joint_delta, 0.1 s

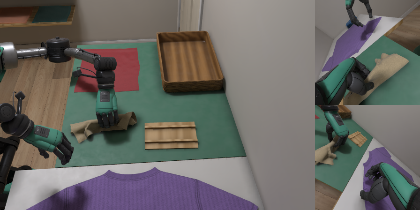R joints 127 77 -78 140 81 -89 63, 450 -206 112, -1 0 -100, 100 -1 -1, 44, tips 15 17 124, 21 76 126, 4 76 126, -13 77 121, -27 78 109. L joints 98 29 -66 85 100 -77 -38, 575 3 29, 0 0 -100, 1 100 0, 11, tips 16 -27 125, 21 -54 126, 3 -51 127, -13 -48 122, -28 -49 109. Torso joints 89. Base. Camera 734 -894 937, 3 74 -68, 100 -5 0

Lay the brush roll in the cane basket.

R500501500501500500500499t500500500i500500500m500500500r500500500l500500500 L511496507496505489507490t501481495i500510497m502508496r500500500l500500500 B500500500
